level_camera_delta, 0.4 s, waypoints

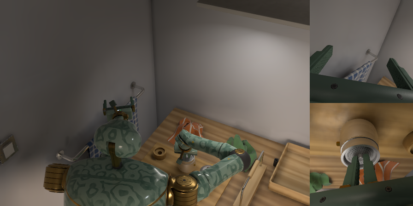R 103 1450 1367, 8 92 38, -98 1 19, 10. L -214 1114 1403, -12 7 99, 99 -2 12, 110. Base. Camera 1546, -3 63 78, 100 4 0

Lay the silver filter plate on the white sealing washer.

R500502500500499500513 L526534495492508501500 B500500500
